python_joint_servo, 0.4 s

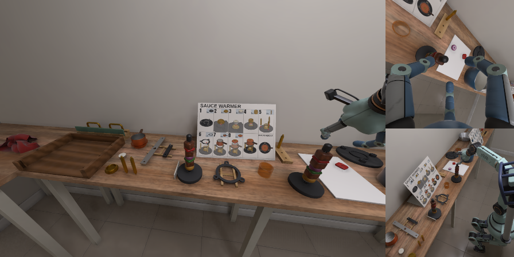R joints 37 -13 89 11 55 55, 443 -251 277, 53 -33 -78, -12 -94 31, 66, tips 0 -41 147, 36 21 147, -35 21 147. Torso joints 67. Base. Camera 100 210 478, 88 0 -47, 0 -100 0
arm.servo_j([0.642, -0.219, 1.549, 0.191, 0.954, 0.959])
arm.gripper.move(0.066)
arm.move_thumb(0.000, -0.041, 0.147)
arm.move_index(0.036, 0.021, 0.147)
arm.move_middle(-0.035, 0.021, 0.147)
torso.move(0.067)
base.move(0.000, 0.000, 0.000)

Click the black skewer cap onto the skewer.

arm.servo_j([0.667, -0.362, 1.661, 0.208, 0.993, 0.939])
arm.move_middle(-0.036, 0.020, 0.147)
